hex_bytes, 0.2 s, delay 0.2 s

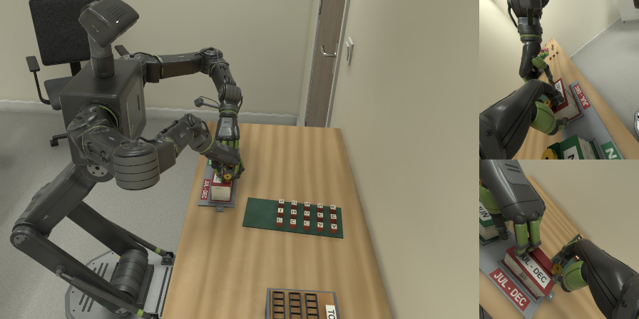R -12 790 1106, 6 100 3, 97 -6 24, 16, tips 11 32 124, 24 63 125, 5 62 124, -10 40 61, -21 40 55. L -33 804 1219, -1 96 -27, 4 27 96, 33, tips 15 -23 124, 24 -71 125, 6 -71 125, -10 -40 66, -21 -39 59. Base. Camera 880, 2 55 84, 100 -3 0

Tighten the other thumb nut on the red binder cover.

8047FA8017F67ABBF4FFF8008008007FE7F47F98008008008008008007FF8037F47FE8087FE800800800A8E800800800800800800800800800800800800800800800800800800
